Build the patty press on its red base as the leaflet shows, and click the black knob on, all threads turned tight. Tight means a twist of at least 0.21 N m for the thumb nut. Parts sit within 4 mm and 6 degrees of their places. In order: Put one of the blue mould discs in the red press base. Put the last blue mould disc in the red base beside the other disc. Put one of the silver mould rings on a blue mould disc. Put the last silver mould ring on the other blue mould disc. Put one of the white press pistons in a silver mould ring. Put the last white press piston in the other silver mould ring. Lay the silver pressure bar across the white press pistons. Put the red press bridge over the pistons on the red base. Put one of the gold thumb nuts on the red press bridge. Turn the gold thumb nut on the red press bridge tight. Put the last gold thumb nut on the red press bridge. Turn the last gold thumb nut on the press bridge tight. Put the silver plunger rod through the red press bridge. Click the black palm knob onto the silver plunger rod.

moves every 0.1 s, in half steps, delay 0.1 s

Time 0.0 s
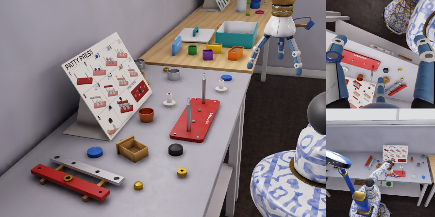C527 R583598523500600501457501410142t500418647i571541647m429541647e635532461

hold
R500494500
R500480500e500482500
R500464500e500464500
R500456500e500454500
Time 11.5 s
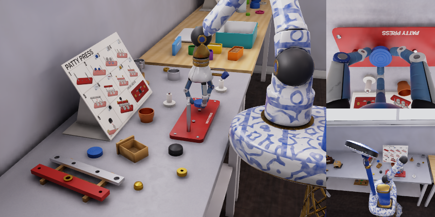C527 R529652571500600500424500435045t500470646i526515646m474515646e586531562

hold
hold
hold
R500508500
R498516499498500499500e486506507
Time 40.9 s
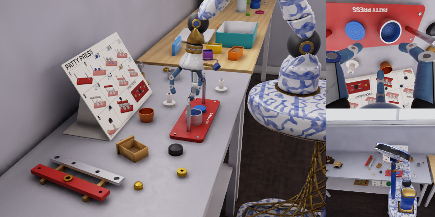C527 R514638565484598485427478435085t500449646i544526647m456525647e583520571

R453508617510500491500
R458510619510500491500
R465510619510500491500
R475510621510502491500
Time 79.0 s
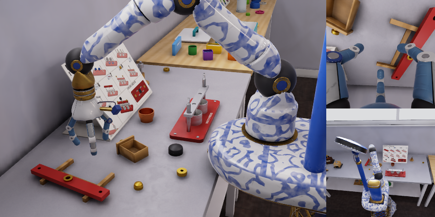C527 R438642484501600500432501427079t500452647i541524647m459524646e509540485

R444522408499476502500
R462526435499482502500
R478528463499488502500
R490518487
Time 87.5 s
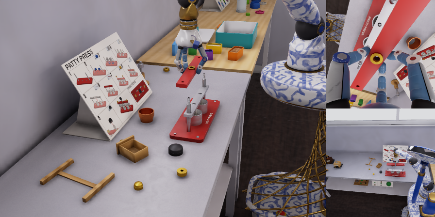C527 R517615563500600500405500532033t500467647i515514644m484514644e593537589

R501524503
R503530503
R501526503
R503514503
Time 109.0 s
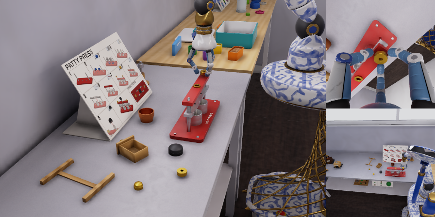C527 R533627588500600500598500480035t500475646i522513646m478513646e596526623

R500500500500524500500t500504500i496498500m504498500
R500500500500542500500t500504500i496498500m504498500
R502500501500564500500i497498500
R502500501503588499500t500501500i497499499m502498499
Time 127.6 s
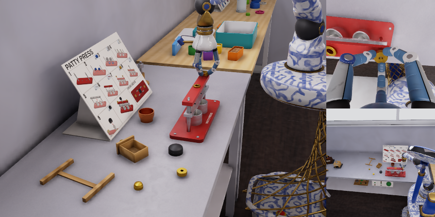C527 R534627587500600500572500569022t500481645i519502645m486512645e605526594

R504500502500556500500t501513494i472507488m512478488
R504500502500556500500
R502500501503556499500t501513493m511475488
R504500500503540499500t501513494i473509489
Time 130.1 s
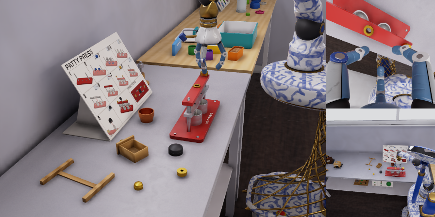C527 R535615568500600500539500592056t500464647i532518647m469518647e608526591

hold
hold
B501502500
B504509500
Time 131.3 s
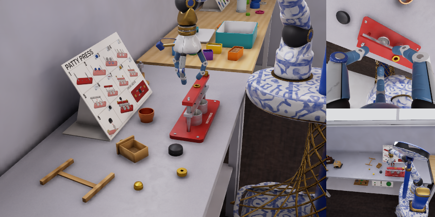C527 R515615546500600500538500593057t500464647i531518646m469518647e586526567

B514532499
B508519499
hold
hold
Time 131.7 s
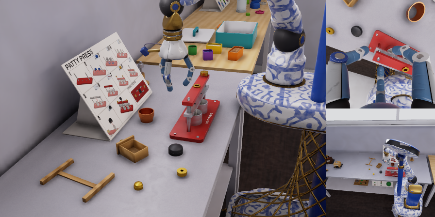C527 R502615533500600500538500592057t500464647i531518646m469518647e576526556

hold
hold
hold
hold
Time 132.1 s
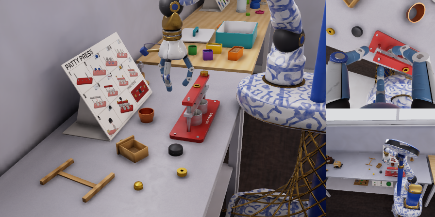C527 R502615533500600500538500592057t500464647i531518646m469518647e576526556

hold
hold
R500510483500484500500
R502522462500462500500
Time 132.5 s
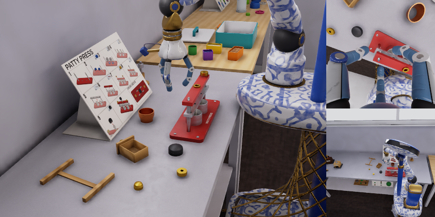C527 R503615533500600500537500593057t500464647i532518646m469518647e576526556

R504534441500438500500
R505540429498420499500
R504542426498410499500
R504542431497406501500
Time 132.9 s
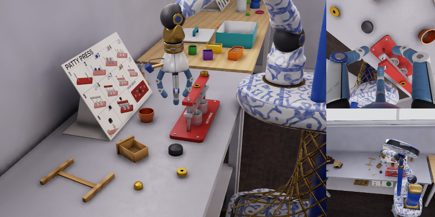C527 R503622522500600501497499600057t500464647i531518646m468518647e572530552

R506540431497406501500
R505538433497406501500
R504536437498408499500
R504536437498408499500
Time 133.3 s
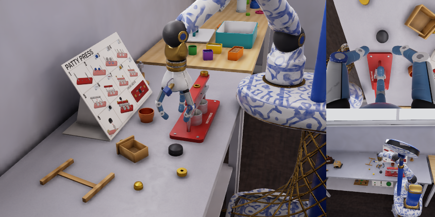C527 R504631505500600501428499570057t500464647i531518646m468518647e567536547

R504536437498408499500
R505538435496406500500
R504540432496406500500
R504540432498408499500
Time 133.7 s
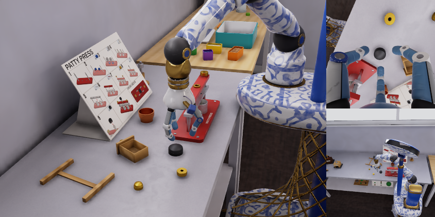C527 R505638494500600501402500517057t500464647i531518646m468518647e561544542

R504546431498410499500
R505552433497414501500
R504550454497432501500
R502540475497456501500
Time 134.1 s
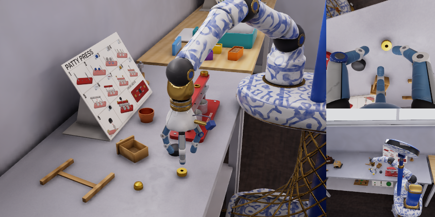C527 R506649478500600501415501447057t500464647i532518646m468518647e556557536

R500522489497478501500
R501508498
hold
hold
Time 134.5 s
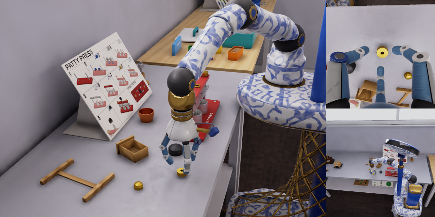C527 R506654476500600500424500435057t500464647i531518646m468518647e555562534

R497512497t500503500i498499500m503498500
R493528495t500509500i493496500m508496500
R495534496501500498500t500512500i490494500m511494500
R496528498t500513500i490494500m511494500
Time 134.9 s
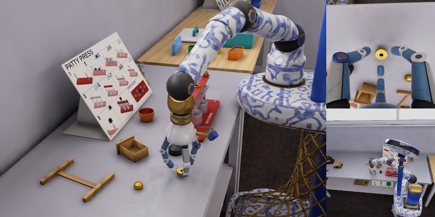C527 R505657475500600500423500436046t500470647i528516647m473516647e554564533

R500518500t500513500i490494500m511493500
R500508500t500506500i490494500m510494500
Rt500499500i495497500m505497500
Rt500504498i497498498m504497497
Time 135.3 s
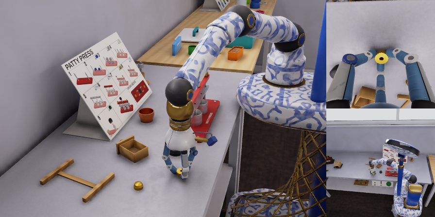C527 R505660475500600501423501436025t500481648i519511648m482510648e553567532

Rt500509497i493496496m508496495
Rt500512495i489494494m512494493
hold
Rt500509496m512493494
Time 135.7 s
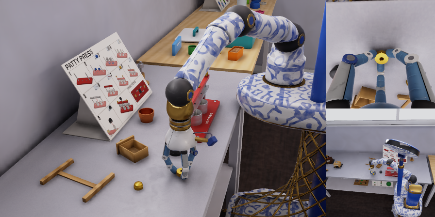C527 R505661475500600501423501436023t500482647i518511647m483510647e553567532

R500498500i489493494
R500482500498496499500
R501464507498488499500
R505444530499468502500
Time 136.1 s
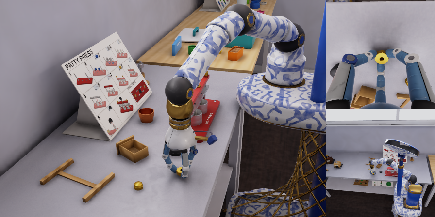C527 R505659475501600500425500434023t500482647i519511646m483510647e553566533

R509436553500444500500
R512432572498426499500
R515436581498414499500
R516440584500410500500
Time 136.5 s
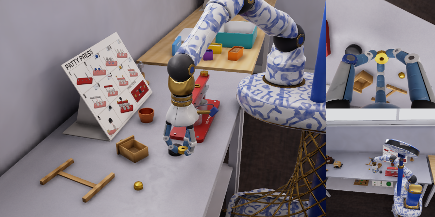C527 R507646487500600499459499409023t500482647i519511646m483510647e554552542

R515442581501408498500
R514442577501410498500
R512444576501410498500
R513444579500410500500
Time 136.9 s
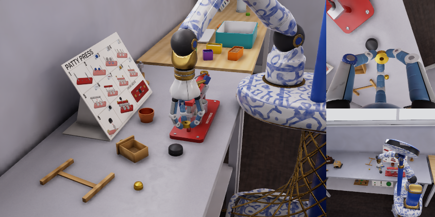C527 R510635501500600499515499401023t500482647i519511646m483510647e557538559

R513444581500410500500
R514440583501410498500
R514442583501416498500
R513458574501432498500
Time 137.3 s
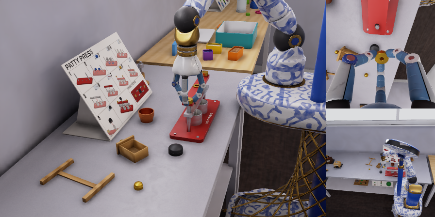C527 R512623518499600500572500431023t500482647i519511646m483510647e563529574

R510478560501450498500
R505502535501470498500
R502516516501484498500
R502516505
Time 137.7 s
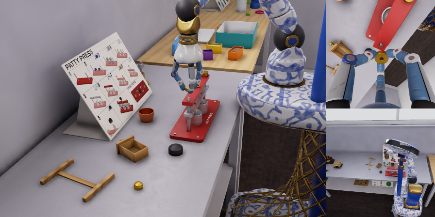C527 R515619531500600500593500464023t500482647i519511646m483510647e568524583

hold
hold
hold
R499500502
R498504506499500502500
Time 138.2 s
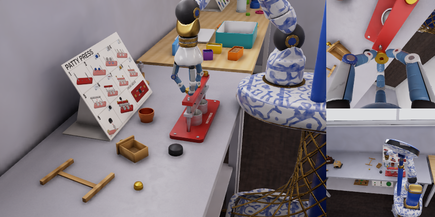C527 R515621531501600500594500466023t500482647i519511646m483510647e567525583

R497506507500500504500
R497506507
R498508504
R498510504499500502500
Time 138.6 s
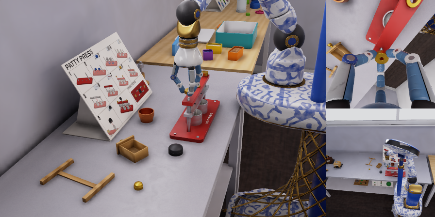C527 R514622532499600501594502466023t500482647i519511646m483510647e568524583

R499510502i488493494m512494494
R501510503
R500510500
R500510500
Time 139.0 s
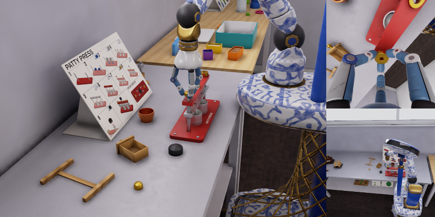C527 R514624533498600500594502466023t500482647i519511646m483510647e567525583

R500510500
R502510501
R500506500
R500502500
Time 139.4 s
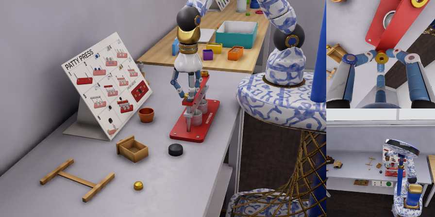C527 R514627533498600500594502466023t500482647i519510646m484510647e566525583

hold
hold
R500500500500506500500
R500500500500526500500
R500500500500550500500
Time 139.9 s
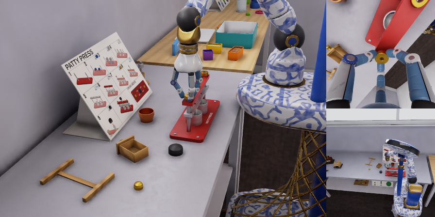C527 R514627533498600500593502464023t500482647i519510646m484510647e566525583

R500502500498580499500
R500500500498602499500
R501500498500610500500i487495494m510493495
R501502498500610500500
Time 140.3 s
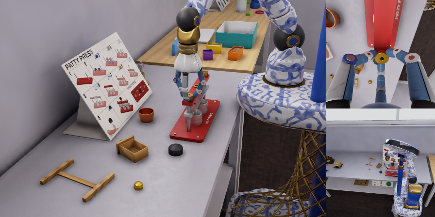C527 R514627533498600500562501422023t500482647i519510646m484511646e568524580

R499500497498612499500
R499500497498612499500
R499500497499612502500
R499502497499612502500
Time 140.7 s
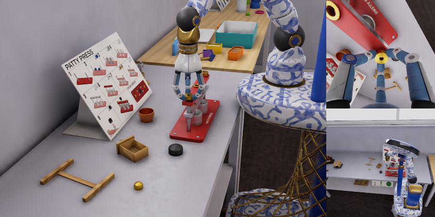C527 R514627533499600500486500401023t500482647i519510646m484510646e571523576

R497500497497612501500
R497500497498612499500
R497502497500612500500
R495500496499612502500
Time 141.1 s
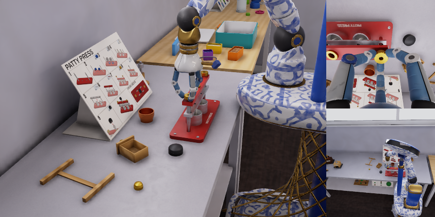C527 R514627533498600500418499443023t500481647i519509646m484509646e573523572

R495500496499612502500
R494500498499612502500
R494500498499612502500
R494500498499612502500
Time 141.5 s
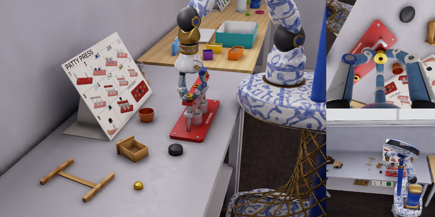C527 R515627533499600501402499520023t500480647i518509646m483508647e575522568

R494502500499612502500
R494502500499612502500i490495496m512497495
R494500500499612502500
R494502500499612502500
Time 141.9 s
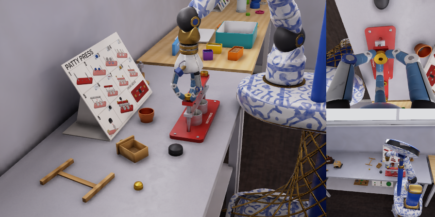C527 R515627533499600500448499585023t500481647i517510646m482508647e577522565

R495502502499612502500
R495500502499608502500i491493495m514496494
R495502502500590500500
R495502502500566500500
